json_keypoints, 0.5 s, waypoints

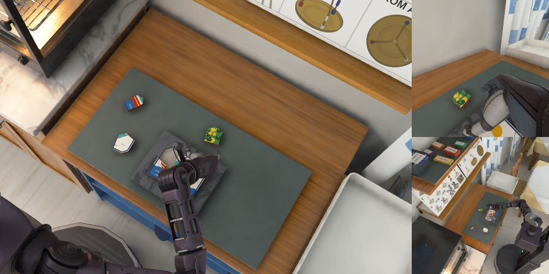R 531 -239 92, 50 44 -75, 53 -84 -14, 50, tips 12 -3 104, 12 82 105, 5 37 63, -8 34 56, -18 33 50. Base. Camera 115 -467 1402, 33 17 -93, 53 -85 3
{"arm": {"points": [471.6, -292.5, 181.1, 512.8, -210.3, 96.5, 549.9, -268.7, 86.6], "thumb": [12.3, -3.4, 104.0], "index": [12.4, 81.6, 105.4], "middle": [5.5, 36.8, 62.7], "ring": [-8.4, 33.8, 55.6], "little": [-17.6, 32.9, 49.7]}, "base": [0.0, 0.0, 0.000]}

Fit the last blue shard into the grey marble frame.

{"arm": {"points": [531.7, -114.9, 177.2, 524.3, -36.1, 80.5, 588.2, -64.3, 77.9], "thumb": [12.3, -3.3, 104.0], "index": [12.5, 81.8, 105.4], "middle": [5.5, 36.8, 62.8], "ring": [-8.4, 33.9, 55.0], "little": [-18.3, 32.9, 49.5]}}
